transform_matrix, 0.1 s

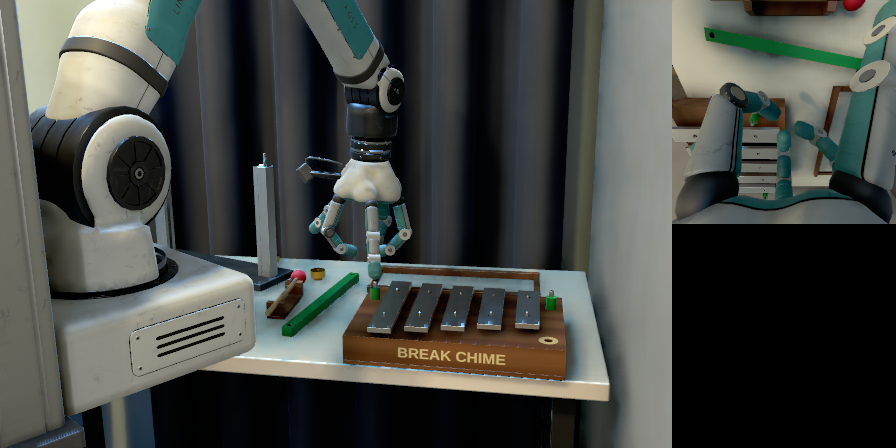R 552 133 95, -4 7 -100, 94 -34 -6, 24, tips 0 -20 133, 112 -36 130, 12 16 133, -12 16 133, -111 -36 131. Base. Camera -286 -704 448, 66 71 -25, 73 -69 -2
matrix: 0.347 0.937 -0.042 0.552 0.937 -0.344 0.067 0.133 0.048 -0.062 -0.997 0.095; gripper: 0.024; thumb: 0.000 -0.020 0.133; index: 0.112 -0.036 0.130; middle: 0.012 0.016 0.133; ring: -0.012 0.016 0.133; little: -0.111 -0.036 0.131
base: 0.000 0.000 0.000

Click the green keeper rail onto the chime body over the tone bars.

matrix: 0.620 0.783 -0.045 0.543 0.784 -0.616 0.082 0.166 0.037 -0.086 -0.996 0.089; index: 0.113 -0.037 0.129; middle: 0.012 0.017 0.133; ring: -0.012 0.017 0.133; little: -0.114 -0.037 0.128
